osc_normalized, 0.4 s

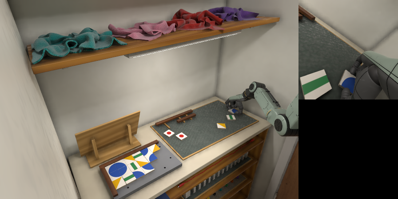R 611 -226 8, 0 0 -100, 100 -5 0, 26, tips 22 25 129, 22 88 130, 8 52 81, -14 49 72. Camera -152 783 769, 79 -38 -48, -46 -89 -6

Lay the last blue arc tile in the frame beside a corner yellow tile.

[-0.040, 0.230, 0.308, 0.009, 0.017, -0.137, 0.79, 0.000, 0.000, 0.000, 0.000, 0.000, 0.000, 0.000, 0.006, -0.021, 0.000, 0.007, -0.021]
